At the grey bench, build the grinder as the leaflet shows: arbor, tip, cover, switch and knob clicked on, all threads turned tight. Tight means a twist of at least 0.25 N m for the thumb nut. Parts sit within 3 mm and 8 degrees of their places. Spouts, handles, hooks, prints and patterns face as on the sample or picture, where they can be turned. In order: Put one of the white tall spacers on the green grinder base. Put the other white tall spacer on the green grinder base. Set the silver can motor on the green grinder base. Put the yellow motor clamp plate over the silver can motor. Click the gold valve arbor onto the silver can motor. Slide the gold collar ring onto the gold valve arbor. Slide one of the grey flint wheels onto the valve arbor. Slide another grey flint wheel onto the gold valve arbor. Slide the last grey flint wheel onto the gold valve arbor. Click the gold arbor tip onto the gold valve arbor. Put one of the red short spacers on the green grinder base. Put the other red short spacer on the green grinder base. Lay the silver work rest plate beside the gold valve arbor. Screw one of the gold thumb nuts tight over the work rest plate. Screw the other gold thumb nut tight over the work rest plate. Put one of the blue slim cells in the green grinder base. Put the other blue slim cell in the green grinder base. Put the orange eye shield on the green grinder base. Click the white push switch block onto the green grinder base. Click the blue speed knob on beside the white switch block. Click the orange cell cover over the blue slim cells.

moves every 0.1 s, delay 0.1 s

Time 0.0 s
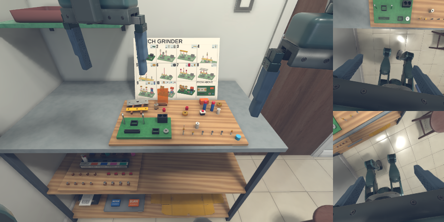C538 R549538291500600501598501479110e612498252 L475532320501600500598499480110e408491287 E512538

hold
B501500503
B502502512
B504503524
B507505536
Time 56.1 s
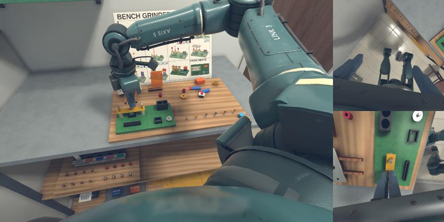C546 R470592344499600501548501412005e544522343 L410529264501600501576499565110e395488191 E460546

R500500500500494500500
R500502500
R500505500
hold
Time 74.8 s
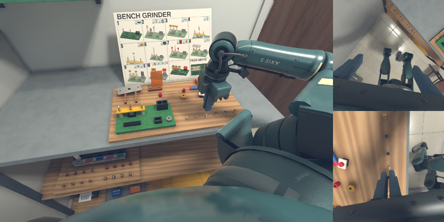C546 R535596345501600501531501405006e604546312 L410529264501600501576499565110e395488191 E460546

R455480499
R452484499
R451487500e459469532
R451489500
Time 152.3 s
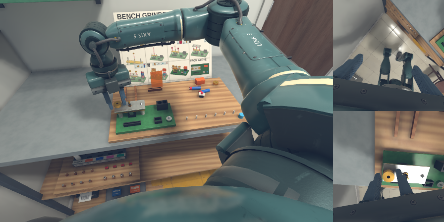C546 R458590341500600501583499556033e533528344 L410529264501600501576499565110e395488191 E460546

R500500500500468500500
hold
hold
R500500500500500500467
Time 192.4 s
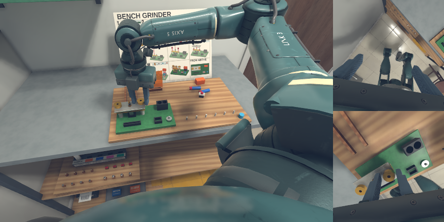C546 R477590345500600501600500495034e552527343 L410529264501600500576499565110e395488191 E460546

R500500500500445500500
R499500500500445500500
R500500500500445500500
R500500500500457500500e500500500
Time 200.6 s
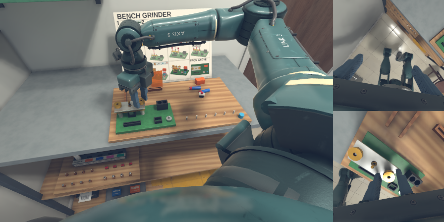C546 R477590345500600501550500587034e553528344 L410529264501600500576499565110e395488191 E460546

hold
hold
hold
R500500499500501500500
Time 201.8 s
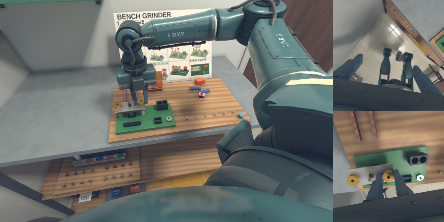C546 R478590345500600501599500517025e553528344 L410529264501600500576499565110e395488191 E460546

R499501499500555500500
R499501499500556500500
R499501499500556500500
R499501499500555500500e500498500
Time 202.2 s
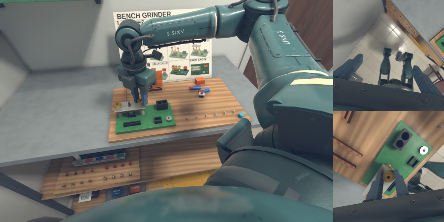C546 R478590345500600501579500439025e552526343 L410528264501600500576499565110e395488191 E460546

R499501499500555500500
R499501499500555500500e499497500
R499501499500555500500
R499501499500555500500e499495499
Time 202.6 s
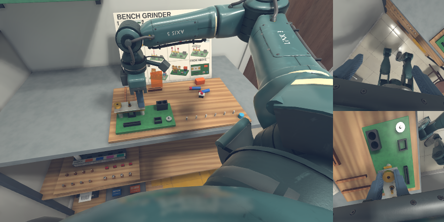C546 R478590345500600501509501400025e552526343 L410529264501600500576499565110e395488191 E460546

R499501499500555500500
R499501499500555500500
R499501500500555500500
R499501500500555500500e499495499
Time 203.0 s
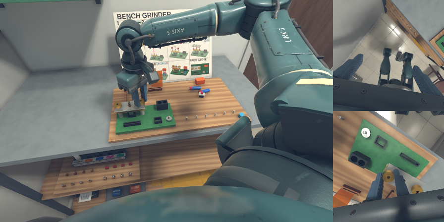C546 R478590345500600501433500426025e552524343 L410529264501600500576499565110e395488191 E460546

R499501500500555500500
R499501500500556500500
R499501500500556500500
R499501500500556500500
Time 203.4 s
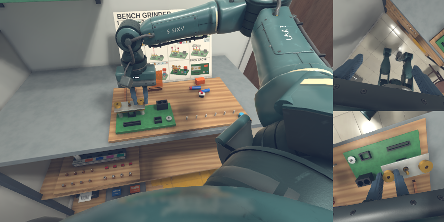C546 R478590345500600501400500498025e552522343 L410528264501600501576499565110e395488191 E460546

R500501500500555500500e499494499
R500501500500555500500
R500501500500555500500
R500501499500551500500
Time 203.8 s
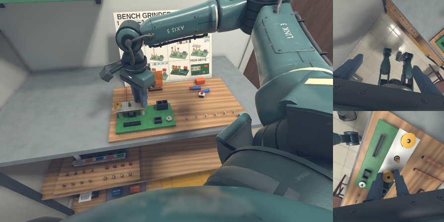C546 R478590345500600501431499573025e552521342 L410529264501600501576499565110e395488191 E460546

R500500499500532500500
hold
hold
R500500499500500500500
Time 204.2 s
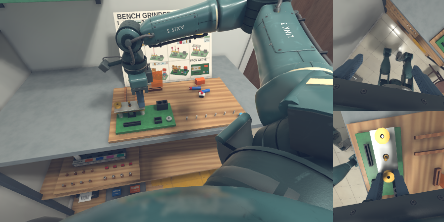C546 R478590345500600501473499596025e552520342 L410529264501600500576499565110e395488191 E460546

hold
hold
R500500499500499500510
R500500499500499500509
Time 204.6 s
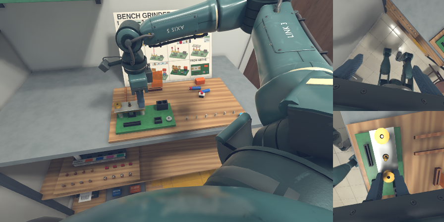C546 R477590345500600501474499597025e552520342 L410529264501600500576499565110e395488191 E460546

hold
hold
R500500501500499500500
R500500501500492500500
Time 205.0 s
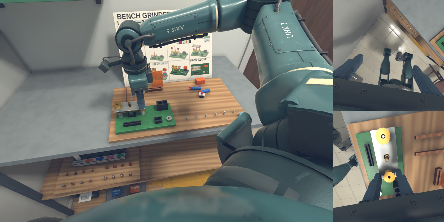C546 R477590345500600501473499596034e552520342 L410529264501600501576499565110e395488191 E460546

R500500500500482500500
R500500500500466500500e499500500
R500500500500453500500
R500500500500447500500
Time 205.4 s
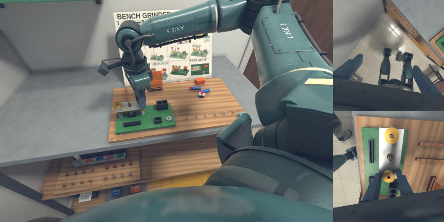C546 R478590345500600501447499585034e552521342 L410529264501600500576499565110e395488191 E460546

R500500500500445500500
R500500500500445500500e500501500
R500500500500445500500
R500500500500445500500
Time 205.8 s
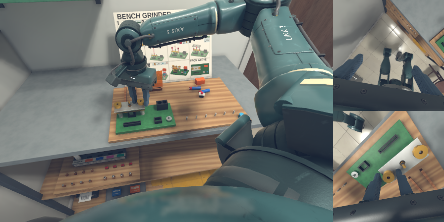C546 R477590345500600501402500521034e552522343 L410529264501600500576499565110e395488191 E460546

R500500500500445500500
R500500500500445500500
R500500500500445500500e501500500
R500500500500445500500
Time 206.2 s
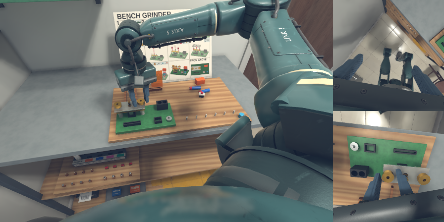C546 R477590345500600501418500443034e552524343 L410529264501600501576499565110e395488191 E460546

R500500500500445500500
R500500500500444500500
R500500500500444500500e501501500
R500500500500445500500
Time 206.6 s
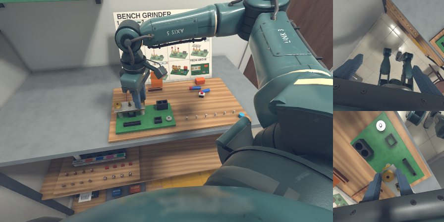C546 R477590345500600501487501401034e552525343 L410529264501600501576499565110e395488191 E460546

R500500500499445500500
R500501500499445500500
R500500501500445501500e501500500
R500500500500445501500
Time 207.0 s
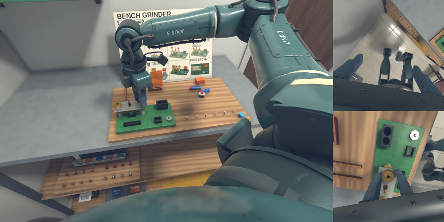C546 R477590345500600500564500423034e552526343 L410528264501600500576499565110e395488191 E460546

R500499500500445500500
R500501500500445500500
R500500500500445500500
R500500500500445500500e500500500
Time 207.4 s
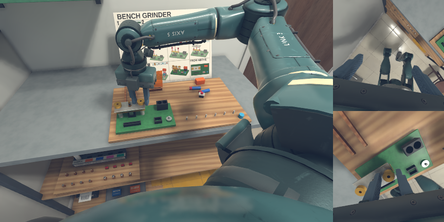C546 R477590345500600500600500494034e553527344 L410529264501600500576499565110e395488191 E460546

R500500500500445500500
R500500500500445500500
R500500500500449500500
R500500500500467500500
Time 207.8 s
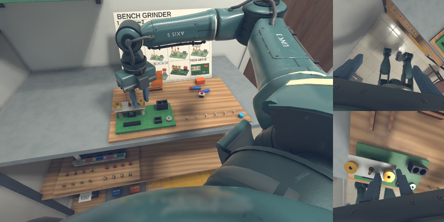C546 R478590345500600500573500569034e553528344 L410529264501600501576499565110e395488191 E460546

R500500500500488500500
hold
R500500500500500500467
hold
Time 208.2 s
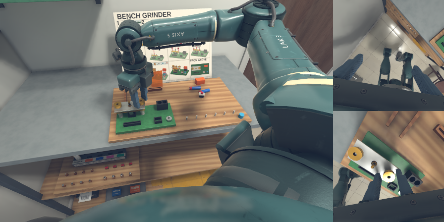C546 R477590345500600500549500587034e553529344 L410529264501600501576499565110e395488191 E460546

hold
hold
R500500499500502500500
R500500499500508500500e500497500
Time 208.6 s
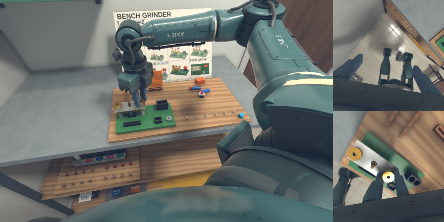C546 R478590345500600500549500587025e553529344 L410529264501600500576499565110e395488191 E460546

R500501499500518500500
R500501499500534500500
R500501499500548500500e500496499
R500501499500554500500
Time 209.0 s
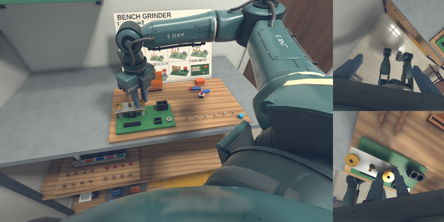C546 R478591345500600500571500570025e553529344 L410529264501600500576499565110e395488191 E460546

R500501499500555500500
R500501499500556500500
R499501499500556500500
R499501499500555500500e499497500
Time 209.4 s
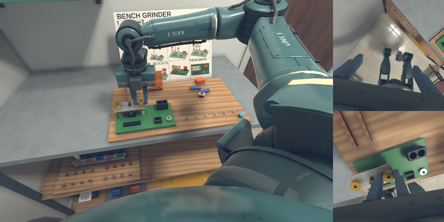C546 R478590345500600500600500497025e553527343 L410529264501600500576499565110e395488191 E460546

R499501499500555500500
R499501499500556500500
R499501499500556500500e499495499
R499501499500555500500
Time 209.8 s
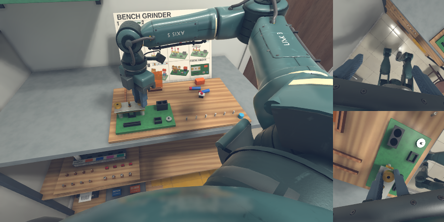C546 R478591345500600501565501424025e553527343 L410529264501600500576499565110e395488191 E460546

R499501499500555500500
R499501499500556500500
R499501499500556500500
R499501499500555500500e498497500
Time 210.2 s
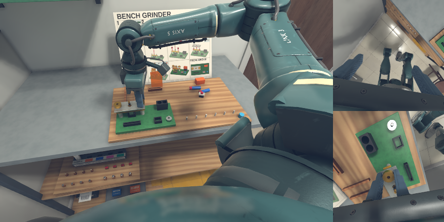C546 R478590345500600501489501401025e552525343 L410528264501600500576499565110e395488191 E460546

R499501499499556500500
R499501499499556500500
R499501499499556500500e499495499
R499501499499556500500
